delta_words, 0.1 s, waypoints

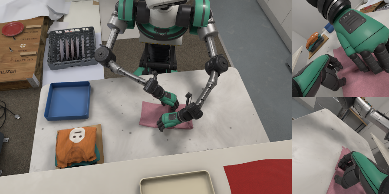R 145 1078 627, 0 100 -1, 100 0 -6, 30, tips 15 26 123, 21 69 125, 4 72 125, -12 71 122, -27 74 110. L 131 1078 505, -2 100 0, 100 2 -6, 29, tips 15 -27 124, 21 -70 125, 4 -71 125, -13 -71 122, -28 -73 110. Base. Camera 1093, 1 85 53, 100 -2 0

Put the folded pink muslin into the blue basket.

R left 1 down 5 tipaway 0 open 10t500492501i500505501m500501500r500502500l500503500 L right 1 down 6 near 1 tipaway 0 open 12t500510501i500496500m500498501r500497500l500499500 B500500500
